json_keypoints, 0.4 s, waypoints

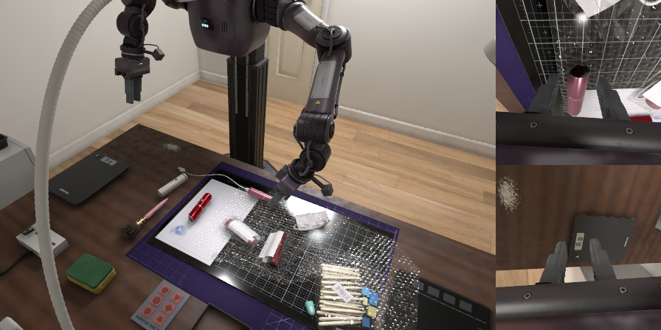R 541 -32 250, 27 0 -96, 94 23 26, 28. L 516 458 41, 6 -42 -90, 99 -5 9, 46. Camera 1142 709 716, -68 -38 -63, -50 87 1
{"right": {"points": [509.1, -32.7, 366.1, 518.8, -37.8, 244.3, 563.4, -26.8, 256.6]}, "left": {"points": [507.9, 508.7, 149.4, 548.6, 456.3, 44.1, 482.6, 459.5, 37.9]}}

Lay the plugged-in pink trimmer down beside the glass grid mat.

{"right": {"points": [508.8, -32.7, 366.3, 518.5, -37.8, 244.4, 563.2, -26.8, 256.8]}, "left": {"points": [505.9, 522.9, 215.9, 546.6, 470.5, 110.6, 480.5, 473.6, 104.4]}}
